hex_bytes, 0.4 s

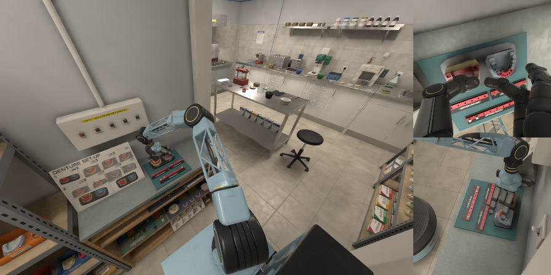R -383 845 771, 14 98 16, 92 -19 36, 9, tips 0 -18 158, 30 99 174, 0 14 160, -30 99 174. Camera 914, 0 64 77, 100 0 0

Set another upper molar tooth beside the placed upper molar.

58EAF18487C06CFD7FF5280080E7FA8008B17858008008008008C2771
